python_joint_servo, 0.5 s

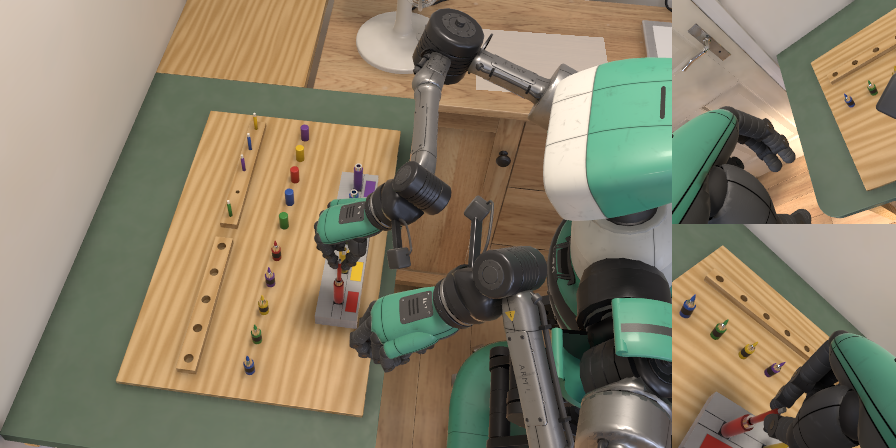R joints 120 19 -86 111 -113 95 -92, 486 48 148, 5 -3 -100, 100 1 5, 0, tips 15 35 125, 16 52 126, 6 44 66, -10 41 59, -21 41 54. L joints 136 77 -69 132 97 -106 63, 381 249 279, 0 -1 -100, -99 -15 1, 42, tips 15 -18 124, 23 -75 125, 6 -75 125, -10 -40 66, -21 -39 59. Torso joints 150. Base. Camera 387 698 1121, 9 -59 -80, -99 -15 0
right.servo_j([2.088, 0.338, -1.508, 1.930, -1.979, 1.653, -1.605])
right.gripper.move(0.000)
right.move_thumb(0.015, 0.035, 0.125)
right.move_index(0.016, 0.052, 0.126)
right.move_middle(0.006, 0.044, 0.066)
right.move_ring(-0.010, 0.041, 0.059)
right.move_little(-0.021, 0.041, 0.054)
left.servo_j([2.365, 1.336, -1.210, 2.301, 1.690, -1.852, 1.091])
left.gripper.move(0.042)
left.move_thumb(0.015, -0.018, 0.124)
left.move_index(0.023, -0.075, 0.125)
left.move_middle(0.006, -0.075, 0.125)
left.move_ring(-0.010, -0.040, 0.066)
left.move_little(-0.021, -0.039, 0.059)
torso.move(0.150)
base.move(0.000, 0.000, 0.000)

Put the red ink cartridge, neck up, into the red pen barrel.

right.servo_j([2.081, 0.338, -1.517, 1.933, -1.988, 1.647, -1.600])
right.move_index(0.016, 0.053, 0.126)
right.move_middle(0.006, 0.045, 0.066)
right.move_ring(-0.011, 0.042, 0.059)
right.move_little(-0.021, 0.040, 0.054)
left.move_thumb(0.015, -0.017, 0.124)
left.move_little(-0.021, -0.040, 0.059)
